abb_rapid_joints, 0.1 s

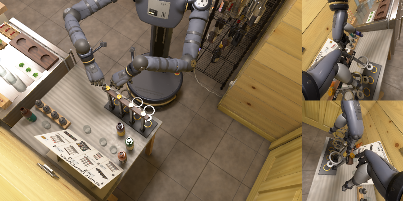R joints 69 46 -55 94 80 -72 -6, 595 -190 286, 0 0 -100, 69 73 0, 72, tips 15 -12 123, 14 106 123, 6 43 74, -10 40 66, -21 39 60. L joints 66 4 -48 80 57 -84 -5, 579 -82 287, 0 0 -100, -48 88 0, 70, tips 15 12 123, 16 -101 125, 6 -44 74, -10 -40 66, -21 -39 60. Torso joints 739. Base. Camera 1161 193 1463, -41 -7 -91, -26 96 4
T_ROB_R: MoveAbsJ [68.9,46.4,-55.4,94.1,79.5,-72.4,-5.6], vmax, fine, tool0;
T_ROB_R: g_MoveTo 72.2;
T_ROB_R: Set_thumb [15.3,-12.3,123.0];
T_ROB_R: Set_index [13.6,106.4,123.2];
T_ROB_R: Set_middle [5.9,43.5,74.4];
T_ROB_R: Set_ring [-9.6,40.3,66.1];
T_ROB_R: Set_little [-21.1,38.8,59.9];
T_ROB_L: MoveAbsJ [65.6,4.2,-47.8,80.1,57.0,-83.8,-4.6], vmax, fine, tool0;
T_ROB_L: g_MoveTo 69.5;
T_ROB_L: Set_thumb [15.1,12.3,123.0];
T_ROB_L: Set_index [16.4,-100.8,125.5];
T_ROB_L: Set_middle [6.3,-43.7,74.2];
T_ROB_L: Set_ring [-10.0,-40.0,66.3];
T_ROB_L: Set_little [-21.0,-38.7,60.0];
Set_torso [739.0];
Set_base [0.0,0.0,0.0];

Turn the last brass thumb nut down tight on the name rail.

T_ROB_R: MoveAbsJ [67.8,48.4,-54.9,96.9,80.1,-72.3,-4.9], vmax, fine, tool0;
T_ROB_R: g_MoveTo 71.3;
T_ROB_R: Set_thumb [15.3,-12.4,123.3];
T_ROB_R: Set_index [15.5,105.8,124.0];
T_ROB_R: Set_middle [5.8,43.7,73.8];
T_ROB_R: Set_ring [-9.7,40.3,66.2];
T_ROB_R: Set_little [-21.6,38.9,59.3];
T_ROB_L: MoveAbsJ [66.2,4.2,-47.3,77.4,57.5,-83.1,-6.7], vmax, fine, tool0;
T_ROB_L: g_MoveTo 71.6;
T_ROB_L: Set_thumb [15.0,12.0,123.1];
T_ROB_L: Set_index [15.4,-106.8,123.5];
T_ROB_L: Set_middle [6.3,-43.8,75.0];
T_ROB_L: Set_ring [-10.1,-40.0,66.2];
T_ROB_L: Set_little [-21.0,-38.5,60.3];
